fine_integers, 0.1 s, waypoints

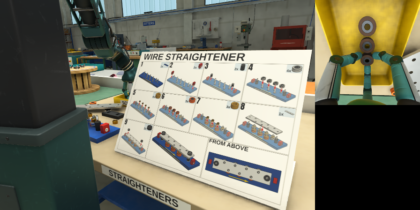R 613 64 21, 0 0 -100, -65 76 0, 32, tips 0 -25 152, 20 12 152, -21 12 152. Base. Camera -370 -317 295, 93 24 -28, 24 -97 -5
61278,6402,2150,10835,-29484,-14,3176,0,-2463,15207,2012,1162,15233,-2137,1234,15245,0,0,0

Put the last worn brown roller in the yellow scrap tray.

61278,6402,3150,10969,-29431,-114,3914,0,-2891,15209,2438,1477,15232,-2566,1450,15245,-2,0,0
